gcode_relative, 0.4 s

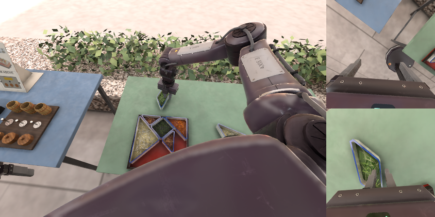R 542 -259 41, 0 0 -100, -77 -63 0, 24. L 328 393 234, 0 0 -100, 0 -100 0, 110. Base. Head -25 58. Camera 116 -29 677, 48 -22 -85, -42 -91 0

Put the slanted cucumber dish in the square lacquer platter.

T1 G91 G1 X0.1 Y-0.7 Z-7.2 A0.2 B0.0 C0.0 S23.7
